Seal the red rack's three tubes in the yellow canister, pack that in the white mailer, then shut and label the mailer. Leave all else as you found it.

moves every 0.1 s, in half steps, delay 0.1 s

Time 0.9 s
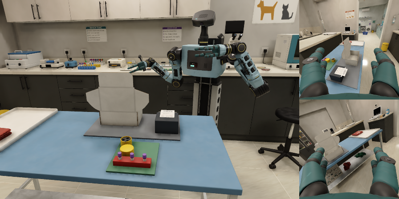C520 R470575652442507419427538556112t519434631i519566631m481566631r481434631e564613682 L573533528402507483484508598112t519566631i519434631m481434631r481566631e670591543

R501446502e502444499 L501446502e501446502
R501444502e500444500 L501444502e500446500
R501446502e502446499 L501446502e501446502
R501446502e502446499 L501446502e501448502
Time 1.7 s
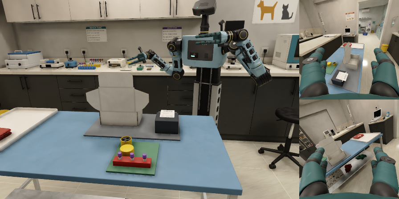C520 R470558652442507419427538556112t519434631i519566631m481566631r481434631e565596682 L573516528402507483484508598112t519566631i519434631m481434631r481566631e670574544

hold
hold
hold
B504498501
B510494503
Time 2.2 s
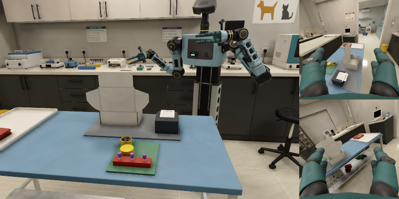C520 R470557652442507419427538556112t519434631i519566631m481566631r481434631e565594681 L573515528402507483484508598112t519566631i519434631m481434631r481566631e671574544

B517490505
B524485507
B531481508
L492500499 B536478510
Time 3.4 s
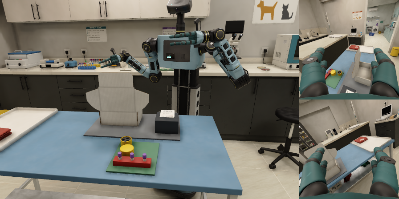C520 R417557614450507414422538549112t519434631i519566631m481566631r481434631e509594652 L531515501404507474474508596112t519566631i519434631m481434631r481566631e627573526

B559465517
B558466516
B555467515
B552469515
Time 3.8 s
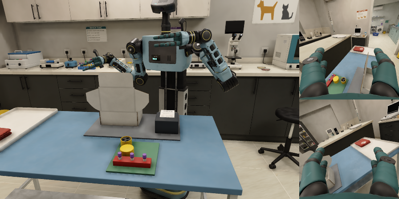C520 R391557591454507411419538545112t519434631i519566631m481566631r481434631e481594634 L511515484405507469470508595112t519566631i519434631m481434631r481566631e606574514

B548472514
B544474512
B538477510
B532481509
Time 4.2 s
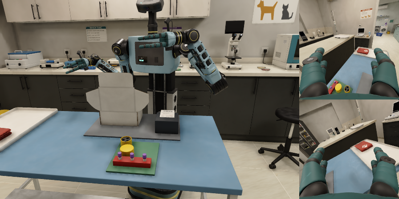C520 R370558572458507410417538541112t519434631i519566631m481566631r481434631e458594619 L494515470407507465466508594112t519566631i519434631m481434631r481566631e588574504

B526485508
B520488506
B513492504
hold
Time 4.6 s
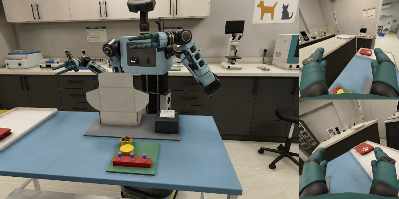C520 R359558560460507409416538539112t519434631i519566631m481566631r481434631e446594610 L486515461407507463463508593112t519566631i519434631m481434631r481566631e578574498

hold
hold
hold
hold
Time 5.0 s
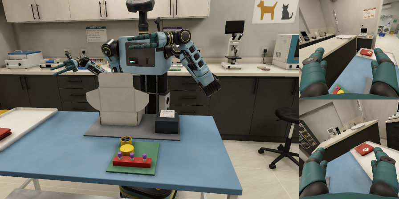C520 R359557560460507408416538539112t519434631i519566631m481566631r481434631e444594609 L485515461408507462463508593112t519566631i519434631m481434631r481566631e578574497

hold
hold
hold
hold
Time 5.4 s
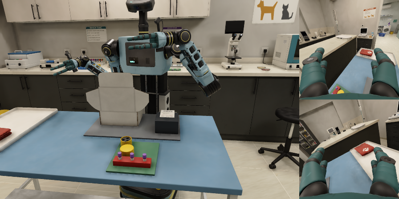C520 R358557559461507408416538539112t519434631i519566631m481566631r481434631e444594608 L485515460408507463463508593112t519566631i519434631m481434631r481566631e577574497

hold
L495496506505504504500
L485492516516510511500e499498496
L473484530533520520500e497494492
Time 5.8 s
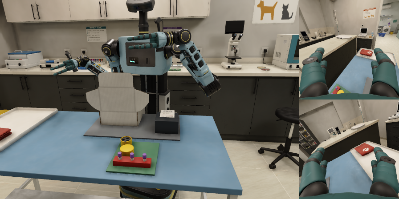C520 R358557559461507408416538539112t519434631i519566631m481566631r481434631e444594608 L485515461407507463463508593112t519566631i519434631m481434631r481566631e577574497

L464474545553530530500e498490487
L456464558573540540500e495488484
L453452568595550546500e493486480
L455440569618560551500e492484479
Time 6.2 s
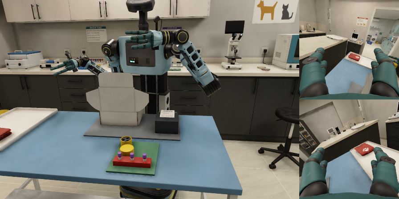C520 R358557559460507408416538539112t519434631i519566631m481566631r481434631e444594608 L480512466403502475475485596112t519566631i519434631m481434631r481566631e577572495

L461428564643568550500e489480476
L469420548666576548500e488478474
L477414522687582542500e487474472
L480418490706588538500e487472472
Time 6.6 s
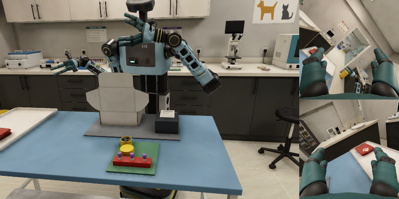C520 R358557559460507408416538539112t519434631i519566631m481566631r481434631e444594608 L472501478403478506522419554112t519566631i519434631m481434631r481566631e575569491

L479430448722592533500e488470471
L473454405734592529500
L466490365744588529500
L459536336750580530500
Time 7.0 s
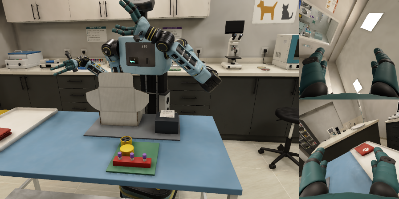C520 R358557559460507408416538539112t519434631i519566631m481566631r481434631e444594608 L469488473415448507534435432112t519566631i519434631m481434631r481566631e573563486

L454588319754568532500e495460476
L454638316754550534500e498456477
L464684332749528535500e499454478
L482720356740506537500e501456482
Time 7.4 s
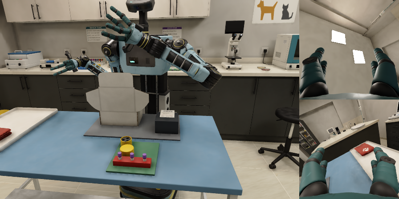C520 R358557559460507408416538539112t519434631i519566631m481566631r481434631e444594608 L461497444418454466496564423112t519566631i519434631m481434631r481566631e571558482

L501740389726484535500e502456483
L523744425710464530500e499462486
L543734458690448522500e500462487
L558714487668438514500e499466488
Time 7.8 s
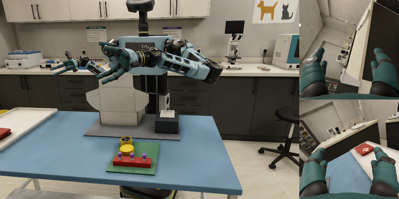C520 R358557559460507408416538539112t519434631i519566631m481566631r481434631e444594608 L459535422423508436476588540112t519566631i519434631m481434631r481566631e572552480

L566686511644434509500e500468490
L568654524620434503500e498474491
L563620530597440499500e497478492
L554590532575450496500e499484496
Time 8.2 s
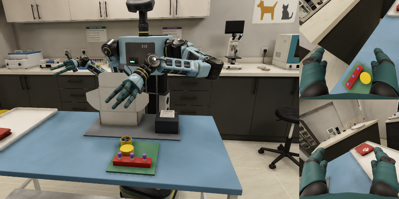C520 R358557559460507408416538539112t519434631i519566631m481566631r481434631e444594608 L469569421443559443448528581112t519566631i519434631m481434631r481566631e572547478

L542560526554464495500e496486495
L526534518532478496500
L513516510518488497500
hold
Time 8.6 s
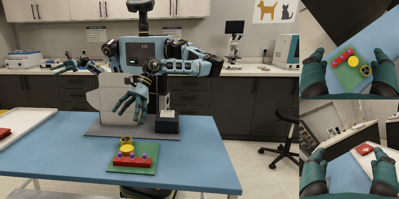C520 R358557559461507408416538539112t519434631i519566631m481566631r481434631e444594609 L477582426456577455431503572112t519566631i519434631m481434631r481566631e572544478

hold
hold
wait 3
L502498503
hold
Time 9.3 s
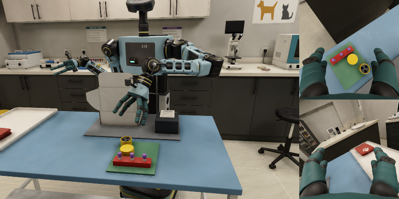C520 R358557559461507408416538539112t519434631i519566631m481566631r481434631e444594609 L478583426458580457428500570112t519566631i519434631m481434631r481566631e572544478

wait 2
L492518493t500492500i500508500m500508500r500492500
L481538482t500488500i500512500m500512500r500488500
L469564468t500489500i500512500m500512500r500488500
L460580460t500489500i500511500m500511500r500489500
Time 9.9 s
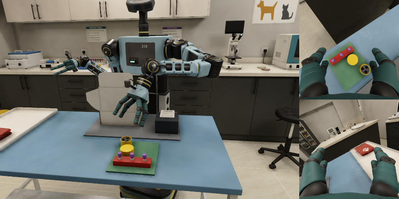C520 R358557559461507408416538539112t519434631i519566631m481566631r481434631e444594609 L477584426458580457428500570108t519562631i519438631m481438631r481562631e571545477

L455590456t500489500i500511500m500511500r500489500
L454592455t500489500i500511500m500511500r500489500
L460582460t500489500i500511500m500511500r500489500
L469566468t500489500i500511500m500511500r500489500e448522497
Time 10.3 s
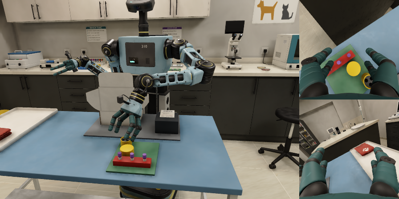C520 R358557559460507408416538539112t519434631i519566631m481566631r481434631e444594609 L469599418458580458428499570076t519545631i519453631m481453631r481547631e561551476

L481542482t500489500i500511500m500511500r500489500
L491520492t500488500i500511500m500511500r500489500
Lt500488500i500512500m500512500r500488500
Lt500488500i500512500m500512500r500488500
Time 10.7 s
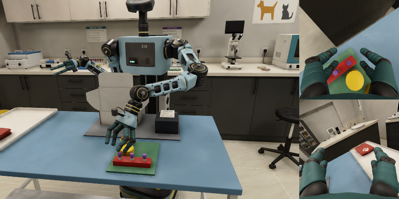C520 R358557559460507408416538539112t519434631i519566631m481566631r481434631e444594609 L465608414458580457428500570050t519532631i519466632m481466632r481534632e554554475

Lt500494499i500512499m500511499r500488499
Lt500496499i500506499m500506499r500494499
Lt500498499m500503499
L501510502t500493498i500509497m500509497r500491497
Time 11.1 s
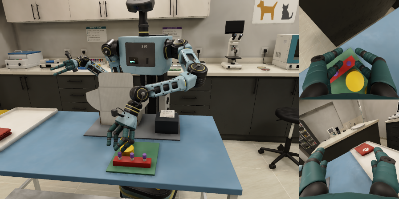C520 R358557559461507408416538539112t519434631i519566631m481566631r481434631e444594609 L465608414458580457428500570027t519521631i519478631m481478631r481522631e554554475

L501526502t500500501i500502500m500502500r500498500
L501538502t500495498i500511497m500511497r500489497
L503542500t500502501i500498501m500498501r500502501
L503532500
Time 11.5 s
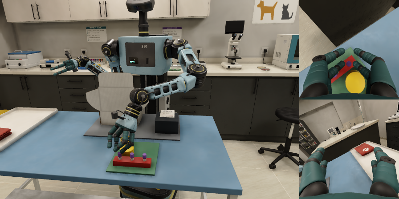C520 R358557559461507408416538539112t519434631i519566631m481566631r481434631e444594609 L465611414458580457428500570018t519518630i519483630m481483630r481517630e553555476

L501518502i500495502m500495502r500505502
hold
hold
Lt500501500
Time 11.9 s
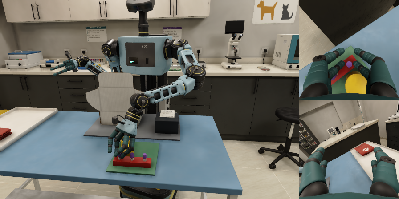C520 R358557559461507408416538539112t519434631i519566631m481566631r481434631e444594609 L465616413458580457428500570021t519519631i519481631m481481631r481519631e553557476

hold
Lt500496500i500505500m500505500r500495500
hold
Lt500496500i500505500m500505500r500495500
Lt500495500i500505500m500505500r500495500
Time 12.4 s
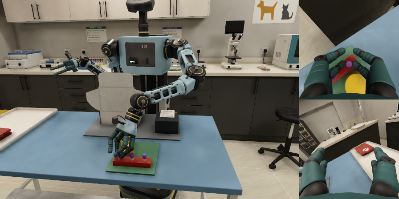C520 R358557559461507408416538539112t519434631i519566631m481566631r481434631e444594609 L465616413458580457428500570015t519516631i519485631m481484631r481515631e553557476

Li500505500m500505500r500495500
Lt500495500i500505500m500500499r500500499
Lt500495500i500505500m500500499r500500499
Lt500495500i500505500
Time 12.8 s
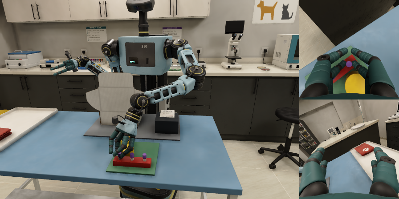C520 R358557559461507408416538539112t519434631i519566631m481566631r481434631e444594609 L465616414458580457428500570004t519511631i519490631m481485631r481515632e553557476

Lt500495500i500505500
Lt500499500i500501500m500502500r500498500
Lt500497498i500506497m500507498r500493498
Lt500498498i500505497m500506498r500494498
Lt500495497i500509495m500510496r500490496
Lt500499499i500503498m500504498r500496498
hold
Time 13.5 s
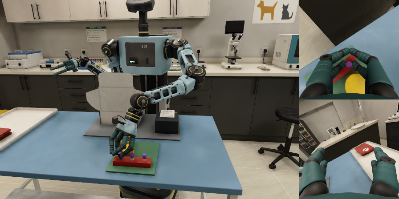C520 R358557559461507408416538539112t519434631i519566631m481566631r481434631e444594609 L465616413458580457428500570000t519507630i519494630m481486631r481514631e553557476

hold
Li500503499
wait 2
L501474502
L501450504
L500426520e521470492
L500418543
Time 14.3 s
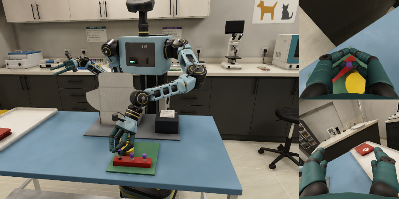C520 R358557559461507408416538539112t519434631i519566631m481566631r481434631e444594609 L465611414458580457428500570000t519507630i519494630m481486630r481514631e553556476

L499438578
L499464611
L497486632
L498498637e531508512
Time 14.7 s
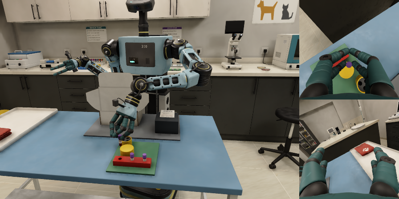C520 R358557559461507408416538539112t519434631i519566631m481566631r481434631e444594609 L465602427458580457428500570000t519507630i519494630m481486630r481514631e559553476

L498508614
L499518586
L500516550
L500510527
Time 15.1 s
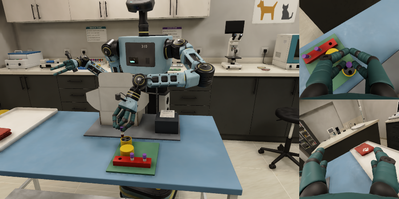C520 R358557559461507408416538539112t519434631i519566631m481566631r481434631e444594609 L465603444458580457428500569000t519507630i519494630m481486630r481514631e563555478

hold
L501500504
hold
hold
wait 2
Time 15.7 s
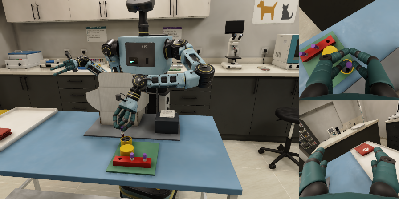C520 R358557559461507408416538539112t519434631i519566631m481566631r481434631e444594609 L464604446458580457428500570000t519507630i519494630m481486630r481514631e563556478

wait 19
L502514503
L502526503
L502532506
L501530504
L502528503
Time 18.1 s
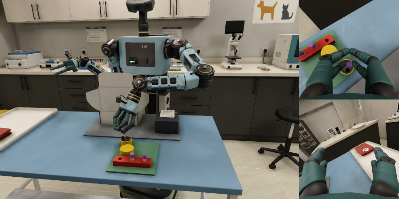C520 R358557559461507408416538539112t519434631i519566631m481566631r481434631e444594609 L464607446458580457428500570000t519507630i519494630m481486630r481514631e563557479

L503528500
L501528502
L501526502
hold
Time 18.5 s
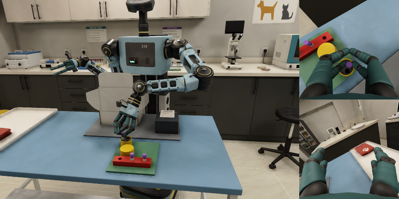C520 R358557559461507408416538539112t519434631i519566631m481566631r481434631e444594609 L465612446458580457428500570000t519507630i519494630m481486630r481514631e563559479

hold
hold
hold
L501500502
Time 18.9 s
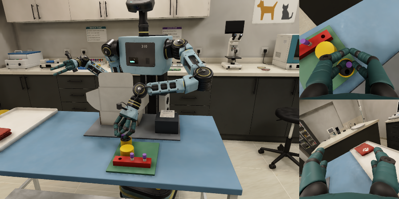C520 R358557559461507408416538539112t519434631i519566631m481566631r481434631e444594609 L465614446458580457428500570000t519507630i519494630m481486630r481514631e563560480

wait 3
Lt500499500i500502499m500504499r500496499
Lt500504501i500496500m500501500r500500499
Lt500510501i500489501m500496501r500504501
Lt500511501i500487501m500495501r500505501
Lt500508500m500495500r500505500
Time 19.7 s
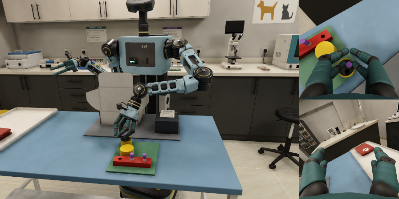C520 R358557559461507408416538539112t519434631i519566631m481566631r481434631e444594609 L465614446458580457428500570005t519511631i519491631m481485631r481515631e563560480

Lr500503500
hold
hold
hold
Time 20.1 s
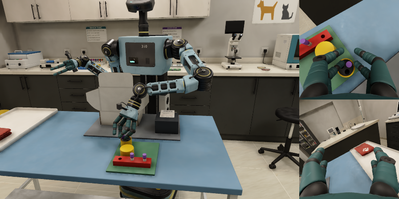C520 R358557559461507408416538539112t519434631i519566631m481566631r481434631e444594609 L465614446458580457428500570022t519519631i519481631m481481631r481519631e563560480

hold
hold
hold
hold
L501474502
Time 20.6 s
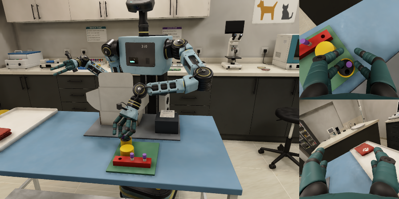C520 R358557559461507408416538539112t519434631i519566631m481566631r481434631e444594609 L465614446458580457428500570023t519519631i519480631m481480631r481519631e563560480

L504452495500502500500
L515448464500510500500e516462488
L528460431500520497500
L537480402500526497500
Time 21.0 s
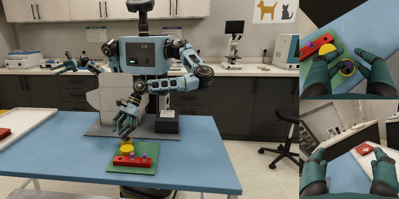C520 R358557559461507408416538539112t519434631i519566631m481566631r481434631e444594608 L465609445457580458429500571023t519519631i519480631m481480631r481519631e564557479

L544494389502530499500
L545500384502532499500
L545502384502530499500
L539502398500526500500
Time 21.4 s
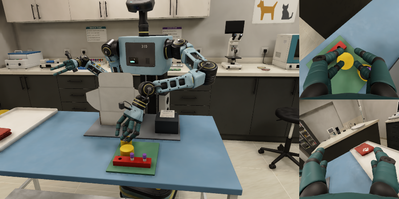C520 R358557559461507408416538539112t519434631i519566631m481566631r481434631e444594608 L471608428453582466442500581023t519519631i519480631m481480631r481519631e566552478

L531500419500522500500
L521500452
hold
hold
